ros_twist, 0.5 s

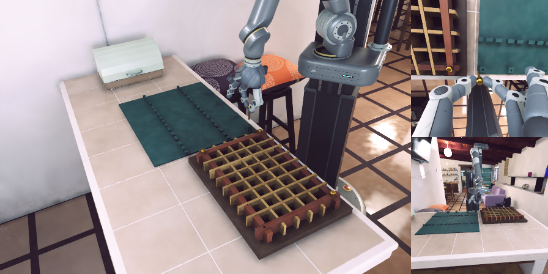R 354 -215 142, -3 -7 -100, -54 -84 8, 11, tips 0 -18 176, 30 104 172, 0 16 178, -30 106 171. Base. Camera 1379 244 794, -68 -45 -58, -51 86 -6

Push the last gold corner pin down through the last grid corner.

twist: {linear: {x: 0.198, y: 0.111, z: 0.016}, angular: {x: 0.00, y: 0.00, z: 0.00}}
gripper: {position: 0.000}
thumb: {thumb_x: 0.000, thumb_y: 0.000, thumb_z: 0.000}
index: {index_x: 0.000, index_y: -0.004, index_z: 0.001}
middle: {middle_x: 0.000, middle_y: 0.000, middle_z: 0.000}
ring: {ring_x: 0.000, ring_y: -0.015, ring_z: 0.008}
cmd_vel: {linear: {x: 0.000, y: 0.000}, angular: {z: 0.000}}
